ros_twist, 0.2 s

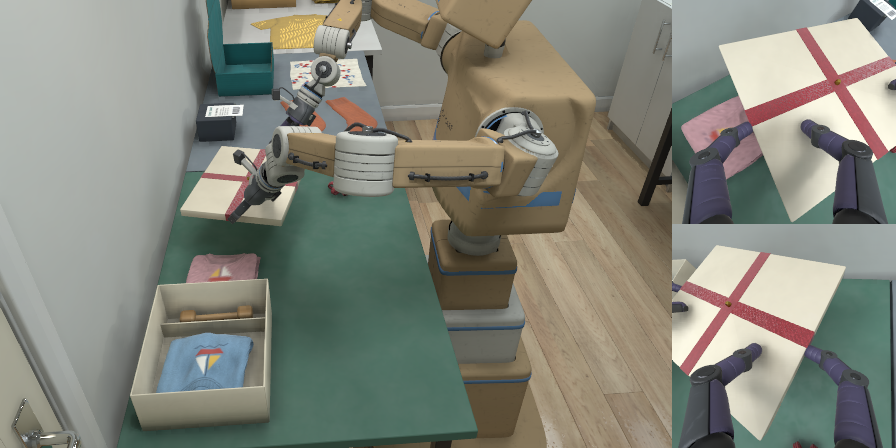R 493 -154 961, 57 35 -74, 26 -93 -24, 49, tips 0 -34 146, 0 31 146. L 535 68 960, 43 -50 -75, -57 -80 21, 55, tips 0 28 145, 0 -44 146. Base. Camera 346 1116 1694, 0 -80 -60, -100 1 -1

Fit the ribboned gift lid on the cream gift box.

right_twist: {linear: {x: -0.002, y: 0.006, z: 0.004}, angular: {x: 0.00, y: 0.00, z: 0.00}}
right_gripper: {position: 0.034}
right_thumb: {thumb_x: 0.000, thumb_y: 0.000, thumb_z: 0.000}
right_index: {index_x: 0.000, index_y: 0.006, index_z: 0.001}
left_twist: {linear: {x: -0.002, y: 0.005, z: 0.002}, angular: {x: 0.00, y: 0.00, z: -0.02}}
left_gripper: {position: 0.040}
left_thumb: {thumb_x: 0.000, thumb_y: 0.000, thumb_z: 0.000}
left_index: {index_x: 0.000, index_y: 0.000, index_z: 0.000}
cmd_vel: {linear: {x: 0.000, y: 0.000}, angular: {z: 0.00}}
